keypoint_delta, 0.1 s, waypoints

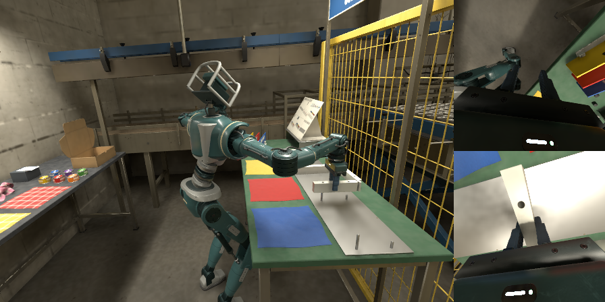R 436 491 926, -1 100 1, 3 -1 100, 24. L -47 405 1670, -1 100 -1, 94 1 33, 42. Base. Camera 559, -2 30 95, 100 7 0

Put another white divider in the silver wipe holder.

R500503500501499523499499476 L500500500 B500500500
